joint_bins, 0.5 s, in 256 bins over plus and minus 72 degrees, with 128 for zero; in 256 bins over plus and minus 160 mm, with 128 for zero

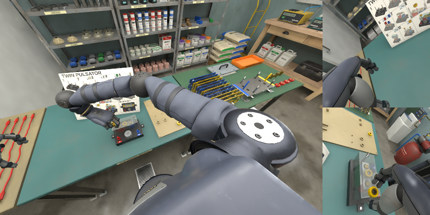R joints 82 -2 -97 56 -83 115 17, 507 -26 109, 1 -1 -100, -73 -68 0, 33, tips 15 23 124, 24 72 125, 6 71 126, -10 41 61, -22 40 56. L joints 57 67 -54 112 64 -65 27, 544 297 195, 2 1 -100, -96 28 -2, 75, tips 15 -2 124, 24 -91 126, 7 -92 126, -10 -41 66, -22 -39 59. Torso joints 718. Base. Head -39 51. Camera 110 -48 615, 49 -40 -78, -63 -78 0

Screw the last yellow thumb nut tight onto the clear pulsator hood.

146 132 113 146 141 124 116 90 128 128 128 128 127 128 128 128 128 128 128 130 128 128 129 128 128 128 128 128 128 128 199 128 128 128 128 128 128 128 128 128 128 128 128 128 128 128 128 128 128 128 128 128
